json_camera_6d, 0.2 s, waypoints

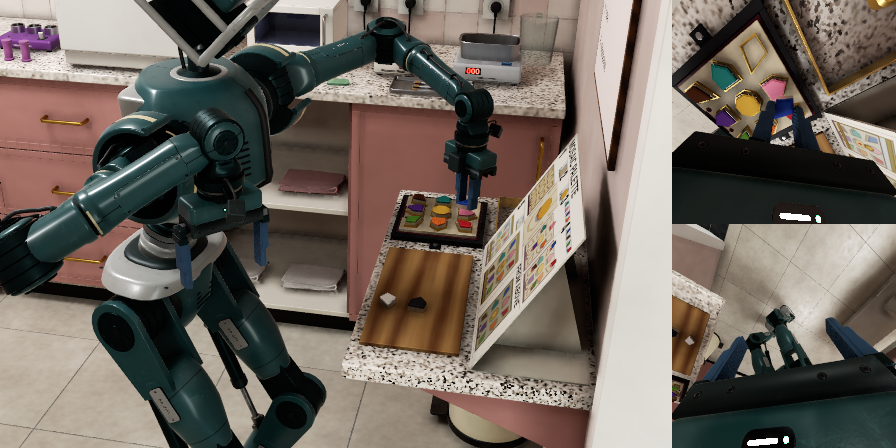R -163 63 1321, -1 89 47, -83 25 -50, 110. L 271 -48 1880, 0 89 46, 55 39 -74, 25. Base. Camera 896, 0 -89 -46
{"right": {"position": [-0.163, 0.063, 1.321], "rotation": [0.561, 0.390, -0.730, -0.827, 0.254, -0.501], "gripper": 0.110}, "left": {"position": [0.271, -0.048, 1.880], "rotation": [0.837, -0.250, 0.487, 0.548, 0.387, -0.742], "gripper": 0.025}, "base": [0.000, 0.000, 0.000]}

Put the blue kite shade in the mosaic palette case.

{"right": {"position": [-0.163, 0.064, 1.321], "rotation": [0.561, 0.389, -0.730, -0.828, 0.254, -0.501], "gripper": 0.110}, "left": {"position": [0.283, -0.068, 1.926], "rotation": [0.592, -0.377, 0.713, 0.806, 0.280, -0.521], "gripper": 0.015}, "base": [0.000, 0.000, 0.000]}
